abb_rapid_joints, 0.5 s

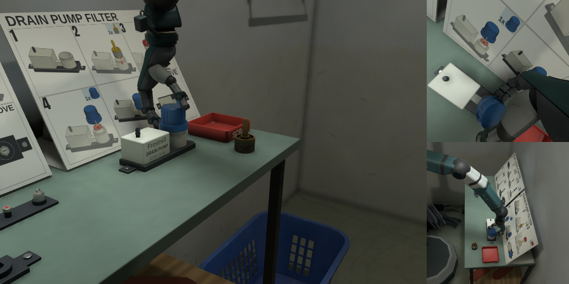R joints 1 87 58 35 -11, 600 0 895, -59 -11 -80, 79 14 -60, 73, tips 15 3 125, 21 91 125, 4 90 125. Torso joints 935. Base. Camera -42 487 1122, 68 -65 -33, -68 -73 2
MoveAbsJ [0.9,87.1,57.6,35.3,-11.0], vmax, fine, tool0;
g_MoveTo 72.6;
Set_thumb [15.1,2.8,124.5];
Set_index [21.4,90.7,125.2];
Set_middle [4.1,90.3,125.1];
Set_torso [935.3];
Set_base [0.0,0.0,0.0];

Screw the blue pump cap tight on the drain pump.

MoveAbsJ [-1.7,86.4,59.5,33.9,-46.4], vmax, fine, tool0;
Set_thumb [15.5,3.2,124.5];
Set_index [21.4,90.5,125.2];
Set_middle [4.1,90.0,125.1];
